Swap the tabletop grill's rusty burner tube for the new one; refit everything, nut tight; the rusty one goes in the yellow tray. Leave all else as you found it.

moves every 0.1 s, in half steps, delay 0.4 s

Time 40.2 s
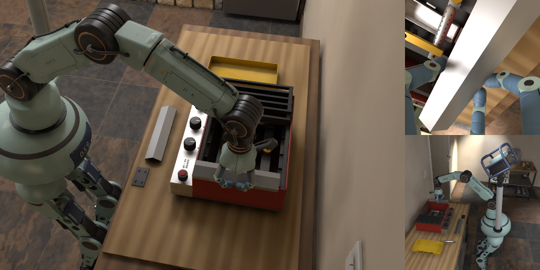C550 R521733404500600503481503402043t500456646i511519640m489519641e447641439

R496586491
R499586498
R500582500
R498570501
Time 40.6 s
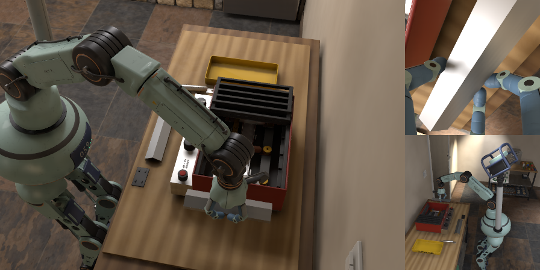C550 R516744388501600505481505402043t500456646i511519640m489519641e447648429

R498556501
R500538500
R501526502
R501516502
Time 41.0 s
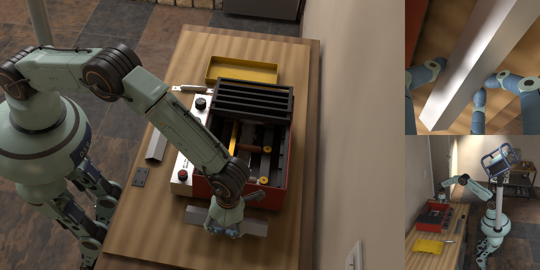C550 R516762388500600505481505402043t500456646i511519640m489519641e451657426

R500510500
hold
hold
Rt500531491i493484494m508483494
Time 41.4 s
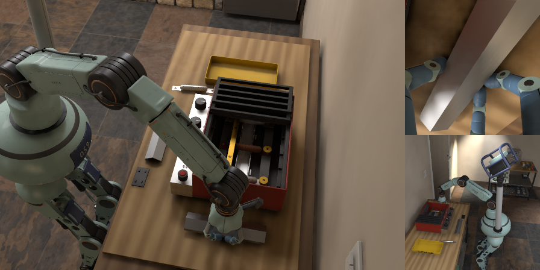C550 R516771388500600505481505402043t500456646i511519640m489519641e453662424

Rt500527493i496488497m505487496
Rt500520496i502492500m499491500
Rt500506499i516500504m485499504
Rt500497500i526506505m474506505
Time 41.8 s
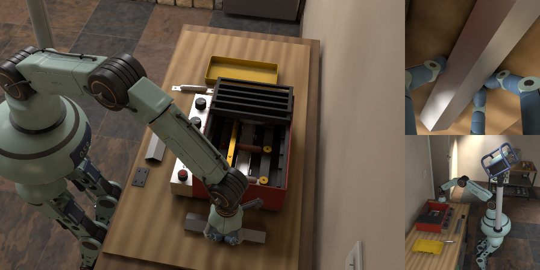C550 R516771388501600505481505402043t500456646i511519640m489519641e453662424

Rt500495501i529507505m471507505
Rt500496500i529507503m470508503
Ri526505502m473506502
Rt500500499i522505501m476506501
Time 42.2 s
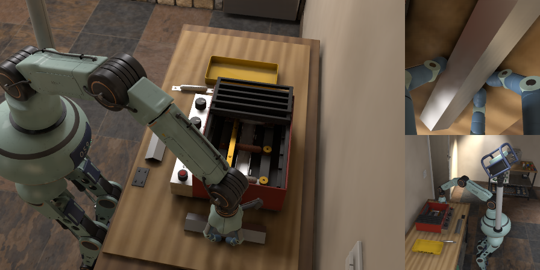C550 R516771388501600505481505402048t500455646i516521642m485520642e453662424

Rt500501500i518504500m480504500
R498504501i514503500
R498492501
R500466500i506501501m497501501
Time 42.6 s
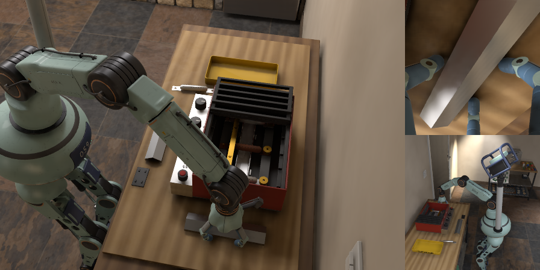C550 R516770388501600504481504402080t500451646i541524646m460524646e453662424

R500438500i494499501m510498501
R500420500i488497501m513497501
R498416501i488497500m512497500
R499412503500496500500i492498500
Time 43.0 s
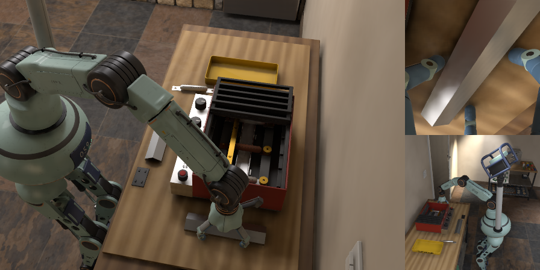C550 R516767388501600504481504402099t500452647i556527646m444528646e452660425

R500414512500490500500t500505500m504498500
R505424533500476500500t500511500i489494500m510494500
R508436557500458500500t500512500m510494500
R512458583497438499500t500512500i490494500m510494500
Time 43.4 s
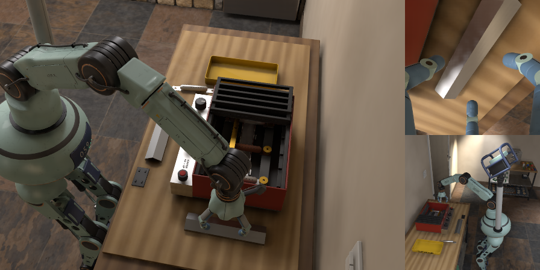C550 R516751388501600504482505402084t500452647i545525647m456525647e449653427

R513476604497422499500t500512500i489494500m510494500
R515490617499412498500t500512500i489494500m510494500
R516500619499408498500t500505500i489494500m510494500
R517510621499408498500t500505500i495497500m504498500
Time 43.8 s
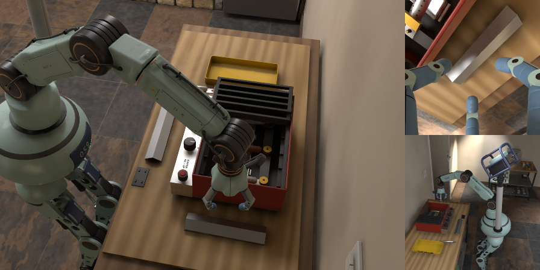C550 R517735397501600504505504400062t500463647i535520647m465520647e445643432

R516520616499412498500i496498500m505497500
R514530606497420499500t500503499i497498499m503499499
R512538591498430501500t500501500i498499500m502499500
R507532562500452500500
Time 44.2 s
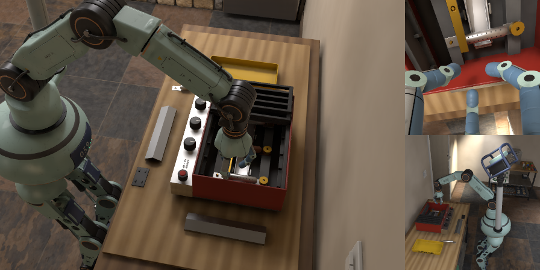C550 R520734426500600502572501431036t500474647i522513647m477513647e445635448

R505522537500472500500
R503508515502486499500
R501502504
hold
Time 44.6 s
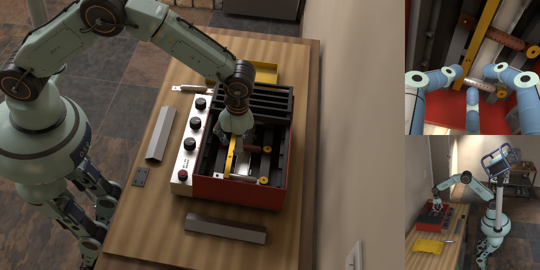C550 R523741444500600500596500472031t500477646i520512647m479512646e447635456

hold
R500506500
R500514500
R500528500
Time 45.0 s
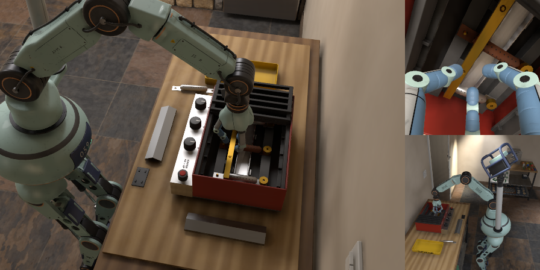C550 R523742447500600501598500482031t500477647i520512647m479512647e448636458

R500538500500502500500
R500542500
R500540500
R500532500
R500518500
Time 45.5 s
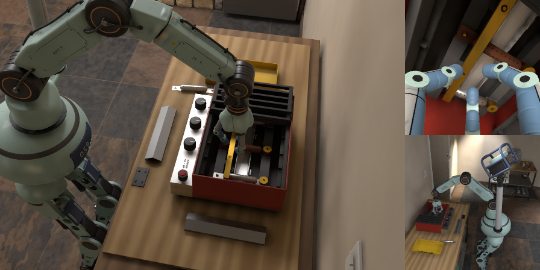C550 R523747447500600501598500481031t500477647i520512647m479512647e450639457

hold
hold
R500500500t500505500i495497500m504497500
hold
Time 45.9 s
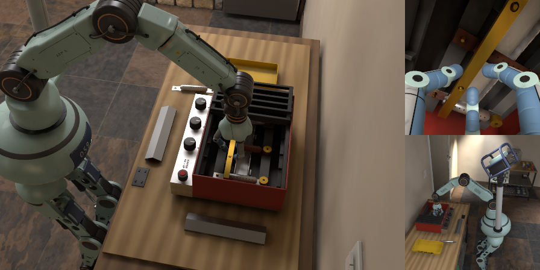C550 R523754447500600501598500480031t500477647i520512647m479512647e452641457

Rt500505500i495497500m504497500
Rt500500499i495497500m505497500
Ri499499500m505497500
Rt500500499i500499499m505497499
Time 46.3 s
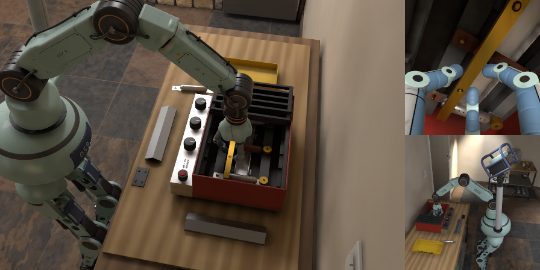C550 R523755447500600501598500480029t500478647i519511647m480512647e453642457

Ri501500499m506497499
Rt500501500m505497499
Ri499499500m501499500
Rt500505498i494496497m504496497
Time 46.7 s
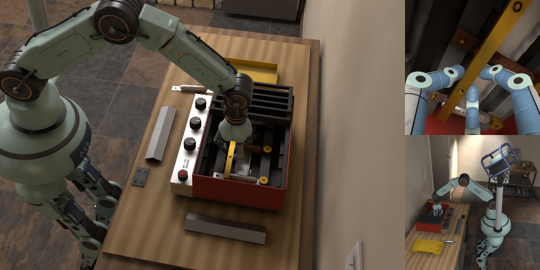C550 R523755447500600501598500480021t500479647i515509648m484509647e453642457

Rt500509496i490494495m508494494
Rt500511496i488493494m511492493
Rt500511496i492494496
Rt500510496i493494496m508493495
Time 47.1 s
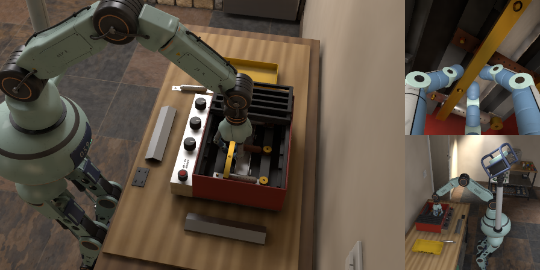C550 R523755447500600501598500480020t500478647i515509647m488508647e453642457

hold
hold
R500492500499500506500
R501484502495500511500
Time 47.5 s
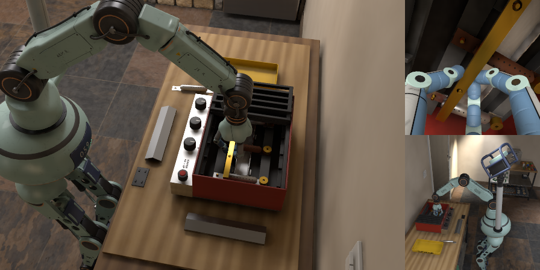C550 R523755447500600501598500480011t500480647i508507644m493507644e453642457

R502474503490500514500
R502466503487502513500
R502466499483502511500
R499470496483500507500
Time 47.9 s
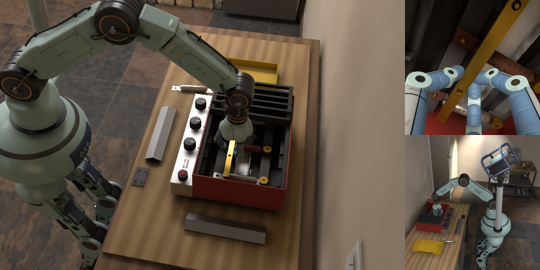C550 R523753447497600499598503480011t500480647i507507644m494507644e453642457

R496478483488500503500
R494484473494500502500
R493486464497500499500
R493488464497500499500m505493496
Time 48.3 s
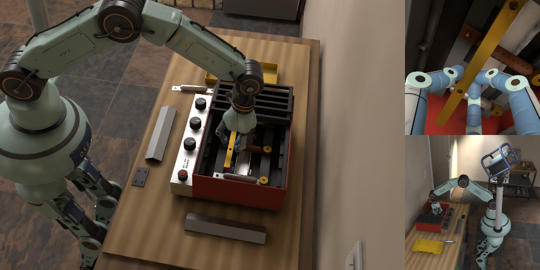C550 R523747447489599489597509479010t500480647i507507644m494507644e454643460

R493488464
R493488464498500501500
R493486464
R494484466
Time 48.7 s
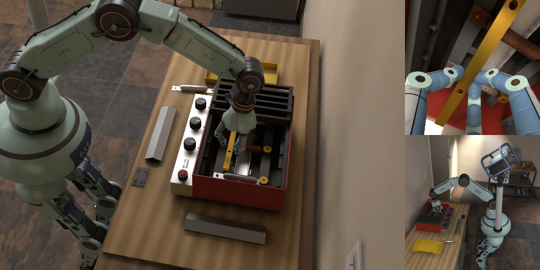C550 R522743441489598485597508479010t500480647i507507644m494507644e453641459

R494480468502500499500
R492478469
R495470477
R498460487501500502500
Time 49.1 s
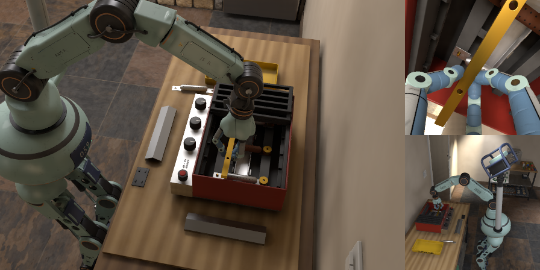C550 R520740432488598484597508479010t500480647i507507644m494507644e451640455

R498448494
R499442498
R500444500501504497500
R500452500501510497500i495494496m504492496
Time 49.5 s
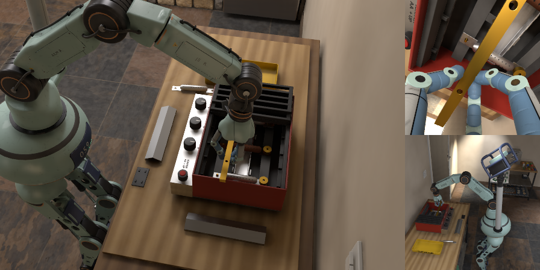C550 R519733427488598485597508479010t500480647i507507644m494507644e448637453

R499472498501524494500
R501490497502542489500
R498500497503564483500
R497506495505578482500
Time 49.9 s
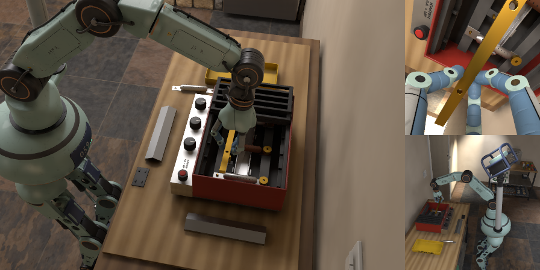C550 R519722427489598486597507475010t500480647i507507644m494507644e445634454

R496512493508586483500
R497520495511590483500
R497524495512590485500
R497526495513588487500i496494497
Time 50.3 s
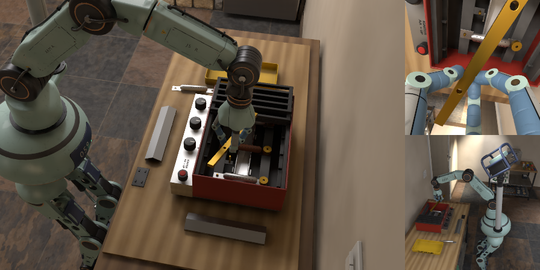C550 R519721426494599491582500442010t500479647i507507644m493506644e443632453

R497524495513578491500
R498522497513566494500
R498516497509546496500
R499508498507528496500
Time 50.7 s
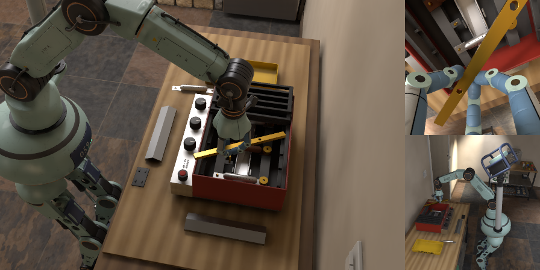C550 R518726425503600501519501402010t500479647i507507644m493506644e440630449

R498504501503514498500
hold
R500500500
hold
